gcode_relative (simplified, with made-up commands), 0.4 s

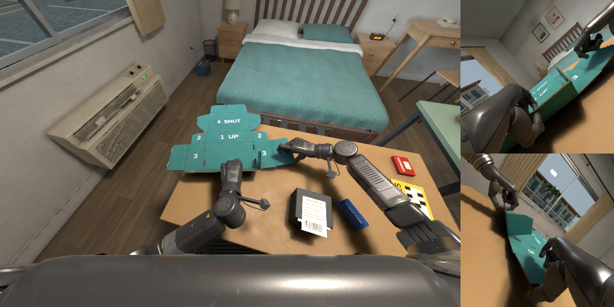R 456 -239 838, 21 45 -87, 37 79 49, 27, tips 16 18 107, 16 76 108, 6 43 74, -10 40 66, -22 39 60. L 375 -24 859, 53 0 -85, -84 7 -53, 0, tips 18 -38 106, 19 -52 107, 7 -45 63, -10 -42 56, -22 -42 51. Base. Head 0 54. Camera 72 -3 1410, 57 0 -82, 0 -100 0

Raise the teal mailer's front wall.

T1 G91 G1 X1.8 Y40.9 Z62.3 A-1.7 B0.9 C4.9 S26.8
T2 G91 G1 X1.7 Y-0.2 Z-19.1
